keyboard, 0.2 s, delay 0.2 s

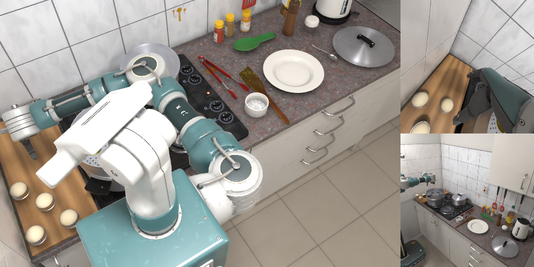R -509 882 593, -9 100 -3, -48 -2 87, 96, tips 15 -12 123, 24 106 124, 6 106 125, -10 40 66, -21 39 60. Base. Camera 1084, 0 82 57, 100 1 0

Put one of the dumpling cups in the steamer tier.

> r1 s1 l1
